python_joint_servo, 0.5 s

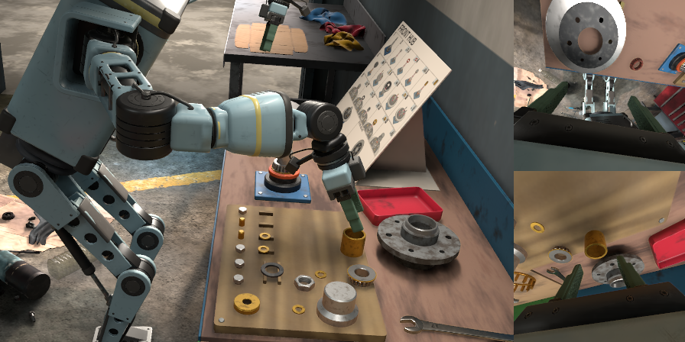R joints 108 72 -81 94 -109 66 35, 590 -491 80, 46 -8 -89, 17 99 0, 62. L joints 139 57 -95 110 -56 92 -123, 420 227 209, -23 -27 -94, 5 -96 27, 110. Torso joints 379. Base. Camera 346 -1474 654, 4 89 -45, 100 -1 7
right.servo_j([1.892, 1.260, -1.415, 1.641, -1.896, 1.146, 0.608])
right.gripper.move(0.062)
left.servo_j([2.418, 0.987, -1.650, 1.928, -0.976, 1.602, -2.148])
left.gripper.move(0.110)
torso.move(0.379)
base.move(0.000, 0.000, 0.000)

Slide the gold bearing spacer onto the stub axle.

right.servo_j([1.878, 1.259, -1.416, 1.631, -1.902, 1.128, 0.605])
